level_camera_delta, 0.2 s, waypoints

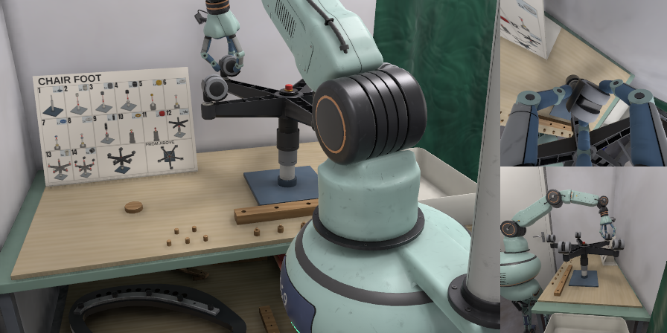R -66 264 1301, 11 97 22, 96 -16 22, 49, tips 0 -28 145, 33 16 146, -29 17 145. Base. Camera 581, -1 40 92, 100 2 0

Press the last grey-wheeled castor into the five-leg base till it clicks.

R501501500500500500512t500490500i502504500m495503501 B500500500
